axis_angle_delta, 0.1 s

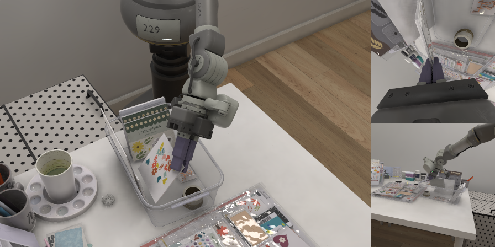R 793 220 134, 71 -14 -69, -48 63 -62, 7. Camera 1540 411 1004, -70 -16 -69, -22 98 -1

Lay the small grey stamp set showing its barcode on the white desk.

position: -2.7 0.1 6.1; rotation: -0.15 0.80 -0.58 0.5; gripper: 0.0
